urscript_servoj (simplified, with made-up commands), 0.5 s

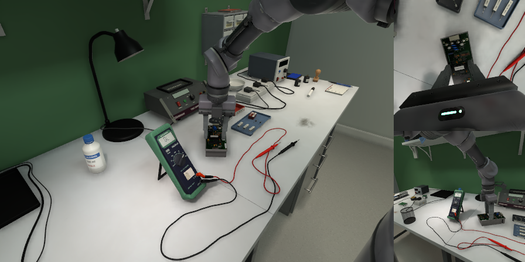R joints -34 69 61 -16 52 22, 554 340 755, 9 3 -100, 0 -100 -3, 49. Torso joints 101. Camera -80 356 1171, 84 6 -54, 6 -100 -2
servoj([-0.5882, 1.2095, 1.0581, -0.2808, 0.9094, 0.3812])
rq_move(141)
set_torso([0.101])

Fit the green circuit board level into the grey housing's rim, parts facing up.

servoj([-0.5893, 1.1895, 1.0709, -0.2828, 0.9180, 0.3789])
rq_move(149)
